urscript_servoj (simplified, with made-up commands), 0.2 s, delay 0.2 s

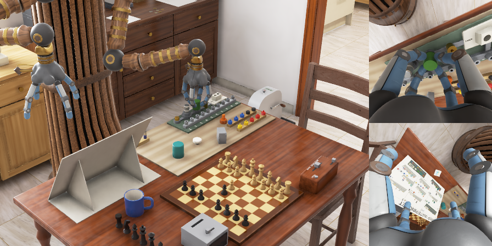R joints 96 78 -90 128 81 -97 -58, 450 -498 1089, 0 0 -100, 0 100 0, 195, tips 0 -110 179, 109 0 179, 0 109 179, -109 0 179. L joints -82 28 107 119 -28 -108 -103, 487 269 826, 0 0 -100, -38 92 0, 34, tips 0 27 178, 28 0 179, 1 -27 179, -27 1 178. Torso joints 442. Base. Camera 2088 -1455 2042, -61 62 -49, 72 70 -1
right: servoj([1.6676, 1.3626, -1.5687, 2.2421, 1.4076, -1.7015, -1.0069])
right: rq_move(0)
right: set_thumb([0.000, -0.110, 0.179])
right: set_index([0.109, 0.000, 0.179])
right: set_middle([0.000, 0.109, 0.179])
right: set_ring([-0.109, 0.000, 0.179])
left: servoj([-1.4370, 0.4880, 1.8694, 2.0734, -0.4842, -1.8777, -1.8044])
left: rq_move(210)
left: set_thumb([0.000, 0.027, 0.178])
left: set_index([0.028, 0.000, 0.179])
left: set_middle([0.001, -0.027, 0.179])
left: set_ring([-0.027, 0.001, 0.178])
set_torso([0.442])
set_base([0.000, 0.000, 0.0000])

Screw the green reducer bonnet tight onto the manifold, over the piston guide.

right: servoj([1.6669, 1.3630, -1.5679, 2.2419, 1.4084, -1.7019, -1.0066])
left: servoj([-1.3527, 0.6253, 1.8948, 2.0752, -0.6008, -1.7997, -1.4937])
left: rq_move(200)
left: set_thumb([0.000, 0.031, 0.178])
left: set_index([0.031, -0.001, 0.178])
left: set_middle([0.000, -0.031, 0.178])
left: set_ring([-0.031, 0.001, 0.177])
set_base([0.000, 0.000, 0.0001])
